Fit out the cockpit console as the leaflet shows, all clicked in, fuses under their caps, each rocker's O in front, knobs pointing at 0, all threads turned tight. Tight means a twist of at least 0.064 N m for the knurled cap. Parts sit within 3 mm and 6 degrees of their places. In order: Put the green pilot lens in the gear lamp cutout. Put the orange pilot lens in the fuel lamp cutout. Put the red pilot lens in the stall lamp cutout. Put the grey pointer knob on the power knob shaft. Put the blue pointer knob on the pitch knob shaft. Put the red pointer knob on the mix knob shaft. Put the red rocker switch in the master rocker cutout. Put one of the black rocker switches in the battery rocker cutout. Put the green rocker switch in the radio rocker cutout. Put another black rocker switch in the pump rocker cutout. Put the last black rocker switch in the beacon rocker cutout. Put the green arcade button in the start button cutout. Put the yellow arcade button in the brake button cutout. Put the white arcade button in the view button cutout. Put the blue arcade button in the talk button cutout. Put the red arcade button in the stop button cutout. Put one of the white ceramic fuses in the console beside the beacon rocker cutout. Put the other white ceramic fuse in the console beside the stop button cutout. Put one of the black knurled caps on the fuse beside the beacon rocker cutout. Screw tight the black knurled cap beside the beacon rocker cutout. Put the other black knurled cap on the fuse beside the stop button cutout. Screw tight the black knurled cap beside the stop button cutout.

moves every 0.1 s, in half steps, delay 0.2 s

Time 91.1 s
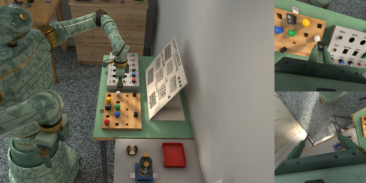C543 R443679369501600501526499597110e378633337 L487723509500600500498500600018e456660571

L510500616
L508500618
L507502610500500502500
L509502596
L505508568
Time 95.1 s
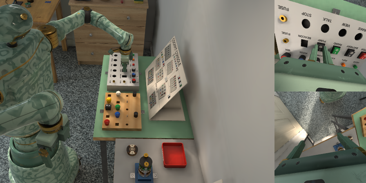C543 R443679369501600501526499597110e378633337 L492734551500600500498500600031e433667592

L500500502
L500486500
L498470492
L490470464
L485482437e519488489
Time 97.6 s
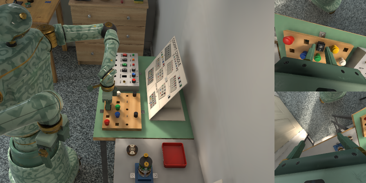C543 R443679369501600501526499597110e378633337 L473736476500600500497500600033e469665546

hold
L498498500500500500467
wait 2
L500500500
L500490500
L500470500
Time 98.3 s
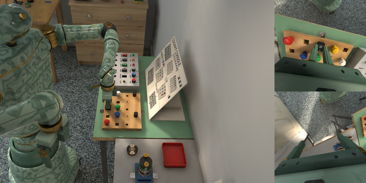C543 R443679369501600501526499597110e378633337 L473736476500600500497500600018e469665546

L502452508
L505442520
L512448545
L520466573
L527484593
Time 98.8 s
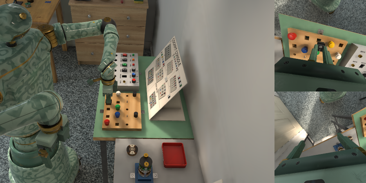C543 R443679369501600501526499597110e378633337 L474726478500600500497500600018e468660549

L529496601
L527500603
L527500601
L529500601
L529500601
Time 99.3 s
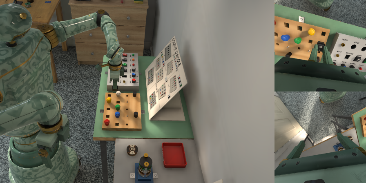C543 R443679369501600501526499597110e378633337 L481723502500600499497501600018e458659569

L527500601
L527498603
L527500593
L522504577502500502500
L515510553
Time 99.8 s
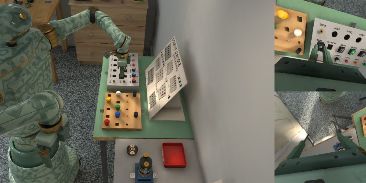C543 R443679369501600501526499597110e378633337 L489723529500600499497501600018e444662584

L507514528
L502514508
hold
hold
hold
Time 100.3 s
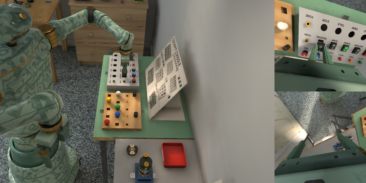C543 R443679369501600501526499597110e378633337 L492726538500600500498500600018e440664587

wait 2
L498504500
L498510500
L498520502
L498528502
L500534500
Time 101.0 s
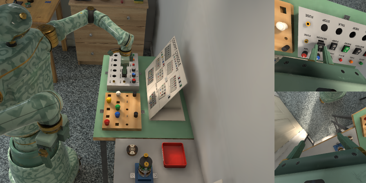C543 R443679369501600501526499597110e378633337 L492727538500600500497500600018e440664587

L500532500
L498520500
hold
hold
L500514500
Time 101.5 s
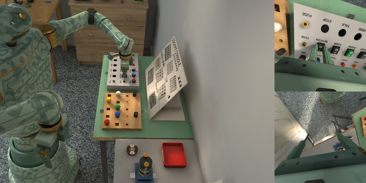C543 R443679369501600501526499597110e378633337 L492734538500600500497500600018e440666587

L500522500
L498528500
L498532500
L498522500
L498514500
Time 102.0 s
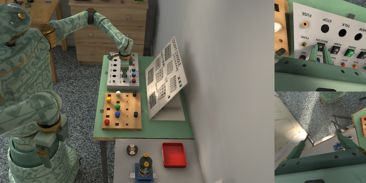C543 R442679369501600501526499597110e378633337 L492734538501600500497500600018e440666587

L498504500
L500494500
hold
hold
hold
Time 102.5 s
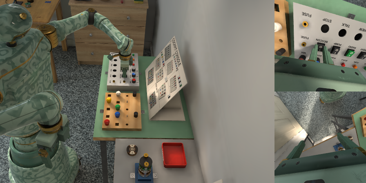C543 R443679369500600501526499597110e378633337 L492734538500600500497500600018e440666587

hold
L500492500500500502515
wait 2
L498500500
L498492498
L498476496
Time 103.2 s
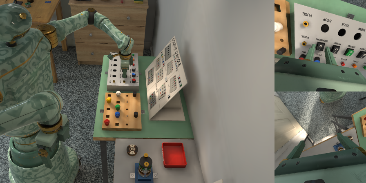C543 R443679369501600501526499597110e378633337 L492733538500600500497500600033e440666587

L497470476
L495478444
L492488414
L491496396
L489498390500500498500e559488443
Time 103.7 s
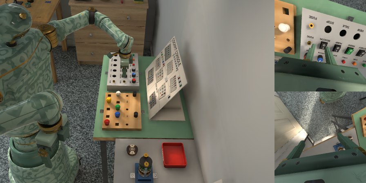C543 R443679369501600501526499597110e378633337 L492728533500600500497500600033e443665585

L489500388
L491498388
L491498388
L489500388
L489502388
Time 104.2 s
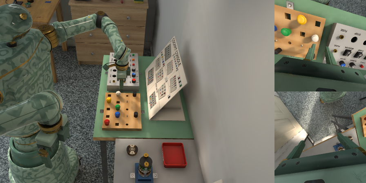C543 R443679369501600501526499597110e378633337 L489728505500600501497499600033e458662569

L489512400
L492528422
L494534452
L497530480
L500520496
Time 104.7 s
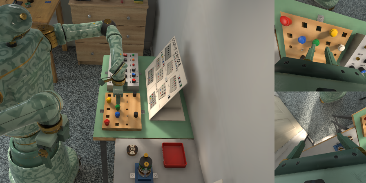C543 R443679369501600501526499597110e378633337 L486731478500600501497499600033e469663548

hold
L500502502
hold
L498500500
L498500500
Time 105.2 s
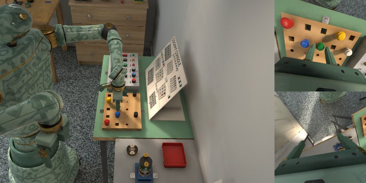C543 R443679369501600501526499597110e378633337 L485735476500600500497500600033e469665545

hold
hold
L500500500500500500467
hold
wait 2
L498488502
